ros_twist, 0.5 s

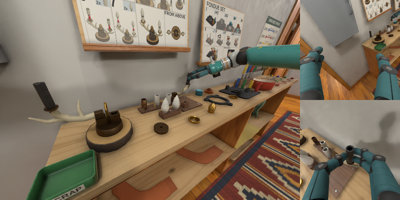R 563 -512 953, 69 56 -47, 63 -77 0, 10, tips 0 -14 144, 12 14 146, -12 13 146. L 169 443 1155, 88 -43 -20, -47 -78 -41, 126, tips 0 75 145, 12 -74 147, -12 -74 147. Base. Head -29 25. Camera 189 -45 1070, 79 -45 -42, -49 -87 0

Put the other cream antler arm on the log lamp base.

right_twist: {linear: {x: -0.007, y: 0.020, z: 0.099}, angular: {x: 0.05, y: -0.06, z: -0.01}}
right_gripper: {position: 0.000}
right_thumb: {thumb_x: 0.000, thumb_y: 0.000, thumb_z: 0.000}
right_index: {index_x: 0.000, index_y: 0.000, index_z: 0.000}
right_middle: {middle_x: 0.000, middle_y: 0.000, middle_z: 0.000}
left_twist: {linear: {x: 0.000, y: 0.000, z: 0.000}, angular: {x: 0.00, y: 0.00, z: 0.00}}
left_gripper: {position: 0.126}
left_thumb: {thumb_x: 0.000, thumb_y: 0.000, thumb_z: 0.000}
left_index: {index_x: 0.000, index_y: 0.000, index_z: 0.000}
left_middle: {middle_x: 0.000, middle_y: 0.000, middle_z: 0.000}
cmd_vel: {linear: {x: 0.000, y: 0.000}, angular: {z: 0.000}}
head: {pan: 0.00, tilt: 0.00}
